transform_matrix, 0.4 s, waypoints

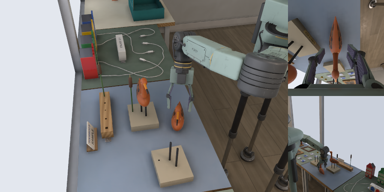R 530 -157 842, 26 26 -93, -70 71 0, 66. Camera 1057 380 1522, -43 -63 -65, -81 58 -3
matrix: -0.666 -0.700 0.258 0.530 -0.651 0.714 0.258 -0.157 -0.365 0.004 -0.931 0.842; gripper: 0.066

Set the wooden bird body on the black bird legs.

matrix: -0.662 -0.706 0.251 0.546 -0.659 0.708 0.254 -0.144 -0.357 0.003 -0.934 0.790
